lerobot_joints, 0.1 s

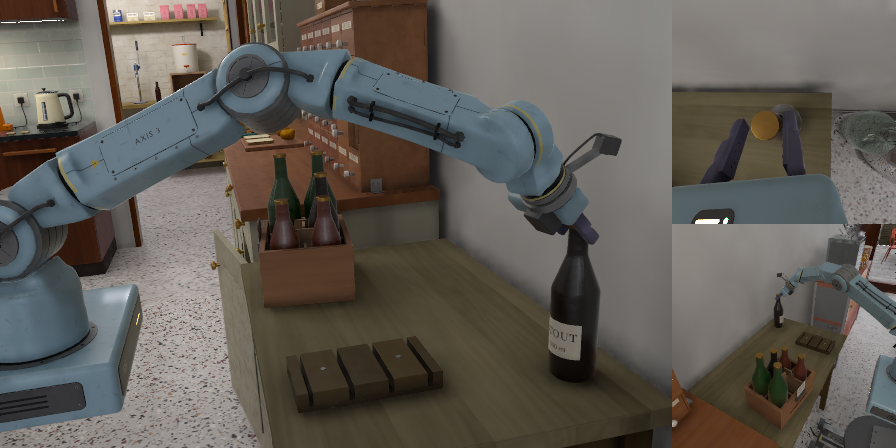R joints 10 60 -27 54 54 53 98, 825 -212 218, 68 14 -72, 20 -98 0, 41. Torso joints 505. Base. Camera 347 -888 467, 19 94 -27, 98 -21 -6
{"j1.pos": 9.9, "j2.pos": 59.7, "j3.pos": -26.8, "j4.pos": 54.3, "j5.pos": 53.7, "j6.pos": 52.6, "j7.pos": 97.6, "grip.pos": 58, "t1.pos": 504.6, "forward.pos": 0.0, "left.pos": 0.0, "turn_left.pos": 0.0}

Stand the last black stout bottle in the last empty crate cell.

{"j1.pos": 9.6, "j2.pos": 60.8, "j3.pos": -26.8, "j4.pos": 53.1, "j5.pos": 54.0, "j6.pos": 52.1, "j7.pos": 98.3, "grip.pos": 58, "t1.pos": 504.6, "forward.pos": 0.0, "left.pos": 0.0, "turn_left.pos": 0.0}
